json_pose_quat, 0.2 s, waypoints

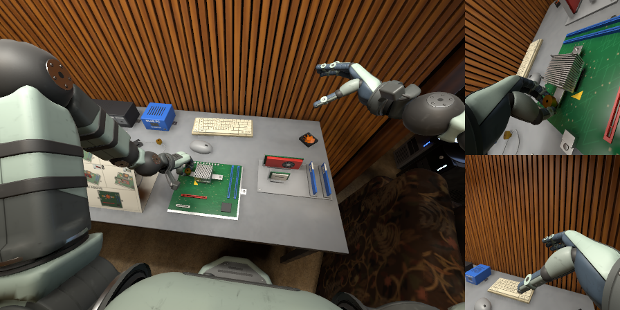R 528 -149 398, 26 82 -50, 94 -8 35, 81, tips 13 -10 103, 18 89 104, 3 90 105, -11 90 102. L 454 224 56, 3 1 -100, -91 42 -2, 16, tips 14 -24 104, 20 -56 106, 5 -50 104, -9 -36 47. Base. Head 7 54. Camera 127 9 650, 58 7 -81, 12 -99 0
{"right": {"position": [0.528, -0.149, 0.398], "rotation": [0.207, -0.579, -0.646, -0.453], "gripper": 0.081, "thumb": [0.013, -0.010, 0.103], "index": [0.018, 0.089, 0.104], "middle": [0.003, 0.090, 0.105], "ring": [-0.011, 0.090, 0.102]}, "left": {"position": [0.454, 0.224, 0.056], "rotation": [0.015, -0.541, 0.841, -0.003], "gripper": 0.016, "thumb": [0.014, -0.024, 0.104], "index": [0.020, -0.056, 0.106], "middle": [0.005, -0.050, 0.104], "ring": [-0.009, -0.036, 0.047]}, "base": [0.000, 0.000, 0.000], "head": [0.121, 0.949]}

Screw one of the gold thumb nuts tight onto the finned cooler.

{"right": {"rotation": [0.208, -0.579, -0.646, -0.453]}, "left": {"position": [0.453, 0.222, 0.056], "rotation": [0.012, -0.539, 0.842, -0.004], "gripper": 0.017, "index": [0.019, -0.057, 0.106]}}
